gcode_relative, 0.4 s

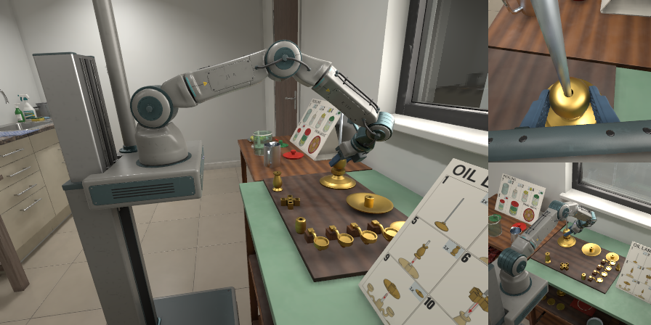R 673 73 98, -18 69 -70, 97 26 0, 53. Base. Camera 223 -772 422, 10 94 -32, 99 -13 -6

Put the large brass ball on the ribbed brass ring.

G91 G1 X-0.1 Y0.0 Z-5.5 A0.0 B-0.4 C0.1 S72.8
